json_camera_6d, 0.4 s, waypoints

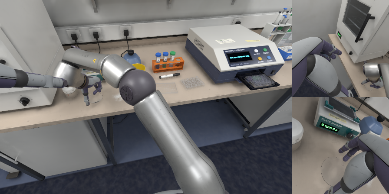R -271 -10 721, -3 69 72, 23 -69 68, 92, tips 18 -5 137, 28 111 138, 6 95 139, -11 31 88. L -210 -17 235, 2 -5 100, 99 -10 -2, 106, tips 17 12 136, 28 -115 137, 5 -116 138, -18 -116 134. Camera 546, 0 -70 -72
{"right": {"position": [-0.271, -0.010, 0.721], "rotation": [-0.972, -0.190, 0.138, 0.232, -0.694, 0.681], "gripper": 0.092, "thumb": [0.018, -0.005, 0.137], "index": [0.028, 0.111, 0.138], "middle": [0.006, 0.095, 0.139], "ring": [-0.011, 0.031, 0.088]}, "left": {"position": [-0.210, -0.017, 0.235], "rotation": [-0.104, -0.994, -0.044, 0.994, -0.103, -0.020], "gripper": 0.106, "thumb": [0.017, 0.012, 0.136], "index": [0.028, -0.115, 0.137], "middle": [0.005, -0.116, 0.138], "ring": [-0.018, -0.116, 0.134]}}

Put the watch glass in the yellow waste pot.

{"right": {"position": [-0.271, -0.010, 0.721], "rotation": [-0.972, -0.190, 0.138, 0.232, -0.695, 0.681], "gripper": 0.106, "thumb": [0.017, -0.012, 0.136], "index": [0.029, 0.114, 0.137], "middle": [0.005, 0.116, 0.138], "ring": [-0.011, 0.031, 0.088]}, "left": {"position": [-0.210, -0.017, 0.235], "rotation": [-0.104, -0.994, -0.044, 0.994, -0.103, -0.020], "gripper": 0.106, "thumb": [0.017, 0.012, 0.136], "index": [0.028, -0.115, 0.137], "middle": [0.005, -0.116, 0.138], "ring": [-0.018, -0.116, 0.134]}}
